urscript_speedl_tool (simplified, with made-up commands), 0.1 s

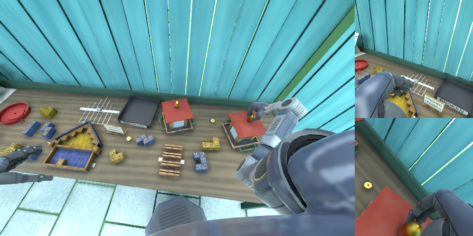R 412 633 455, 0 100 0, -20 0 98, 15, tips 14 31 124, 24 60 125, 5 61 125, -10 40 58, -21 40 53. L -428 445 143, 45 73 51, 63 14 -76, 96, tips 15 12 123, 21 -106 124, 4 -106 125, -13 -107 122, -28 -104 102. Base. Head -18 54. Camera 1652, 0 81 58, 100 0 0

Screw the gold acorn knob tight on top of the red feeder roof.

right: speedl(in_tool([0.000, 0.000, 0.000, -0.01, 0.00, 1.88]), a=5)
right: rq_move(254)
right: set_thumb([0.000, 0.000, 0.000])
right: set_index([0.000, 0.000, 0.000])
right: set_middle([0.000, 0.000, 0.000])
right: set_ring([0.000, 0.000, 0.000])
right: set_little([0.000, 0.000, 0.000])
left: speedl(in_tool([0.000, 0.000, 0.000, 0.00, 0.00, 0.00]), a=5)
left: rq_move(0)
left: set_thumb([0.000, 0.000, 0.000])
left: set_index([0.000, 0.000, 0.000])
left: set_middle([0.000, 0.000, 0.000])
left: set_ring([0.000, 0.000, 0.000])
left: set_little([0.000, 0.000, 0.000])
set_base([0.000, 0.000, 0.00])
set_head([0.00, 0.00])
